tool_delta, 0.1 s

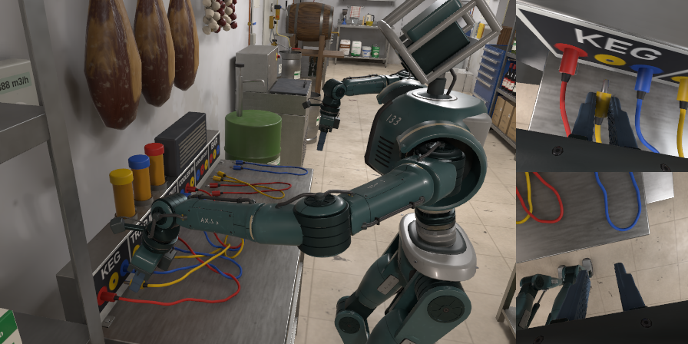R 242 507 1357, -14 99 2, 18 1 98, 32. L -242 580 682, -42 91 8, 17 -1 98, 16. Base. Camera 647, 1 42 91, 100 -3 0

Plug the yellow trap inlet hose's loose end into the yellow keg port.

R500500500 L504500504500500500484 B500500500
